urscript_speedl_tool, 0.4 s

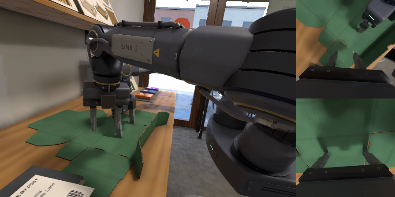R -61 289 565, 16 99 -5, 29 0 96, 109. L -102 205 402, -6 99 14, 93 0 35, 50. Base. Camera 1125, 2 28 96, 100 -9 0

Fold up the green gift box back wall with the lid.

speedl(in_tool([-0.002, 0.000, 0.002, 0.01, 0.23, 0.00]), a=5) # right
rq_move(0) # right
speedl(in_tool([0.015, -0.089, 0.029, -0.03, -0.08, -0.66]), a=5) # left
rq_move(139) # left
set_base([0.000, 0.000, 0.000])
